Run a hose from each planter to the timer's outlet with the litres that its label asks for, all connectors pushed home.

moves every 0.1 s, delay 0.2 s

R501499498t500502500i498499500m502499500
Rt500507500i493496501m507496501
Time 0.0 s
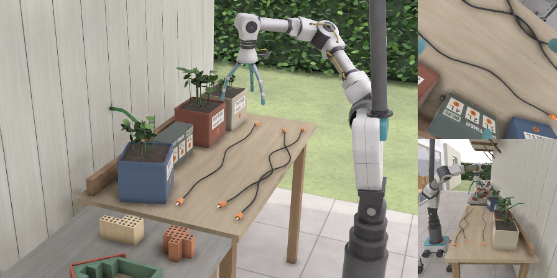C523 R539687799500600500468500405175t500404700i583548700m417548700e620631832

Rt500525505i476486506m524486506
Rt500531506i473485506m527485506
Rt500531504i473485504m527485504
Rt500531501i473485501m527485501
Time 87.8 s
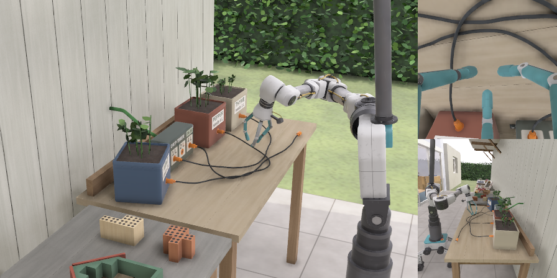C523 R551740809481593531410495458032t500478700i520511700m480511699e634690843

R548500548501518500500
R548500548500518500500
R548500548500517500500
R547501548500517500500
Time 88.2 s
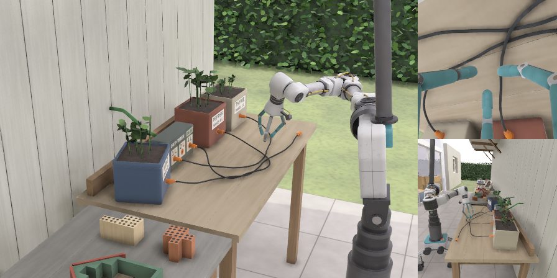C523 R567741825488593535403496477032t500478700i520511700m480511699e654688845

R548501548501518499500
R547500548501518500500
R547501548501518500500
R546503549500519500500
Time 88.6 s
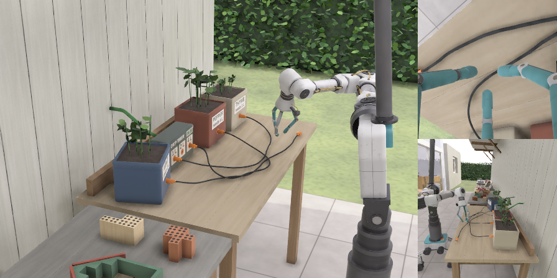C523 R583742842495593536400496497032t500478700i520511700m480511699e674685842

R542508548500520500500
R534514546500521500500e519497492
R525518539501520500500
R516517530501516500500
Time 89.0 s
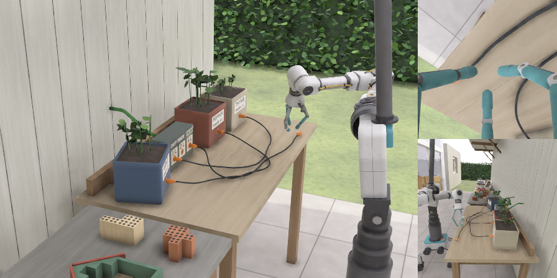C523 R598743859503593536402496519032t500478700i520511700m480511699e688681838

R509513519501511500500
hold
hold
hold
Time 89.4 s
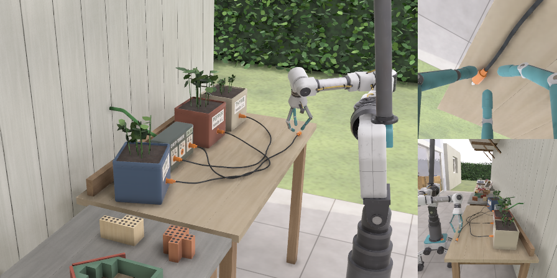C523 R605749871510593535408496538032t500478700i520511700m480511699e690681837

hold
R500503504500504500500
R501507509500509500500
R501512514500513499500
